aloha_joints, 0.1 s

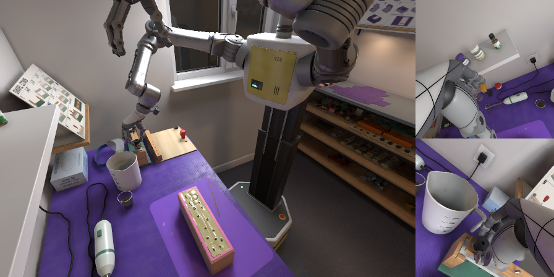R joints 89 68 -108 99 -126 47 -94, 650 -327 147, 0 -1 -100, 97 -25 0, 23, tips 15 30 134, 26 70 136, 7 69 135, -11 44 71. L joints 111 38 -63 88 79 -98 72, 676 -5 606, 0 0 -100, -100 0 0, 104, tips 9 10 133, 25 -112 135, 6 -113 135, -11 -113 131. Torso joints 882. Base. Camera 893 461 687, -54 -61 -58, -74 67 -1
[1.929, 0.669, -1.091, 1.541, 1.371, -1.703, 1.259, 1.00, 0.009, 0.010, 0.133, 0.025, -0.112, 0.135, 0.006, -0.113, 0.135, -0.011, -0.113, 0.131, 1.553, 1.193, -1.886, 1.734, -2.195, 0.819, -1.646, 0.22, 0.015, 0.030, 0.134, 0.026, 0.070, 0.136, 0.007, 0.069, 0.135, -0.011, 0.044, 0.071, 0.882, 0.000, 0.000, 0.000]

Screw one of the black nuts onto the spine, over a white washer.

[1.931, 0.668, -1.091, 1.543, 1.371, -1.704, 1.261, 1.00, 0.009, 0.010, 0.133, 0.025, -0.112, 0.135, 0.006, -0.113, 0.135, -0.011, -0.113, 0.131, 1.551, 1.198, -1.885, 1.735, -2.193, 0.813, -1.644, 0.18, 0.016, 0.034, 0.134, 0.026, 0.067, 0.136, 0.007, 0.067, 0.135, -0.011, 0.044, 0.071, 0.882, 0.000, 0.000, 0.000]
